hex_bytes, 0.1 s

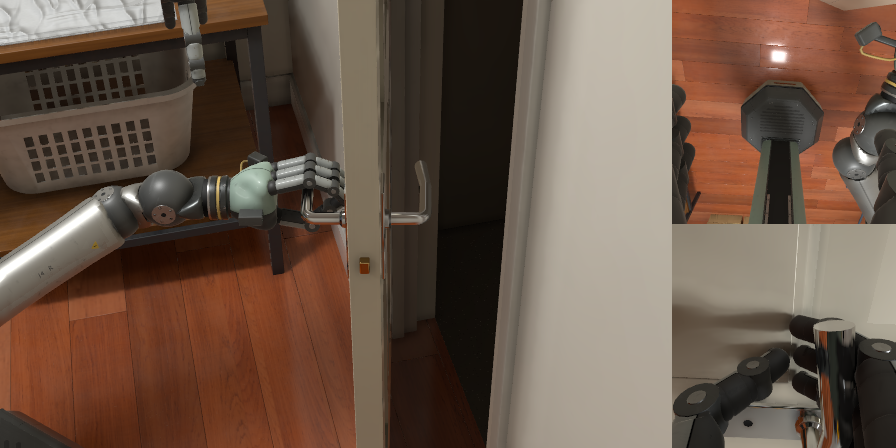R -34 979 1154, 100 2 -1, 2 -99 12, 2, tips 0 -5 142, 23 13 147, 0 14 147, -23 12 146. L -232 835 1321, 0 100 0, 21 0 -98, 126, tips 0 76 145, 23 -74 147, 0 -74 147, -23 -74 147. Camera 1974, -3 66 75, 100 4 0

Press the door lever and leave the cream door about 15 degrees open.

80880A7F980280681CFFF80087D7B48007B57DB8007B57DD8007B77E08007FF800800800800000800800800800800800800800800800800800
